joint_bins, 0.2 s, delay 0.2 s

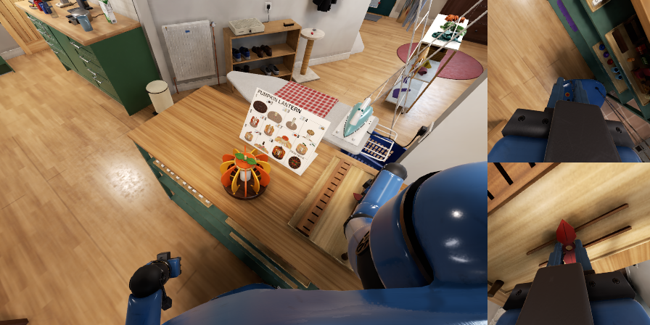R joints 61 28 60 0 -88 -77, 333 -665 907, 0 0 -100, 28 -96 0, 26. L joints -10 -31 128 0 -74 0, 322 173 949, 37 -6 -93, -18 -98 0, 22. Torso joints 823. Base. Camera 101 -23 1741, 57 -18 -80, -30 -95 0

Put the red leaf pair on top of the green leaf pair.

114 118 157 130 110 157 0 128 128 128 128 128 128 59 128 128 128 128
